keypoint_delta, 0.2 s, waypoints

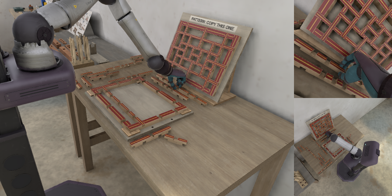R 173 539 1060, 20 97 13, 80 -23 55, 10, tips 15 34 124, 24 59 126, 7 59 125, -10 40 64, -21 39 59. Base. Camera 1377, 1 50 87, 100 -3 0

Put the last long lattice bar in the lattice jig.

R500500500507497506491502495t502521493i498491497m499491496r500500497l501500498
